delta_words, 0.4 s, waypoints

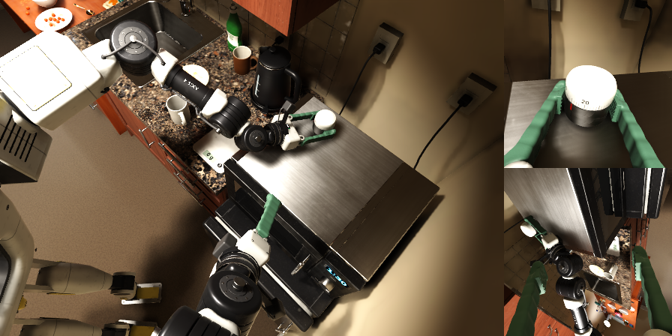R 4 601 178, 13 74 66, -64 57 -51, 124. L 225 750 534, 89 26 37, 38 0 -92, 59. Camera 1912, 1 89 46, 100 -1 0

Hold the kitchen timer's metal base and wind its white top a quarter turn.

R right 0 open 1 L right 0 open 31
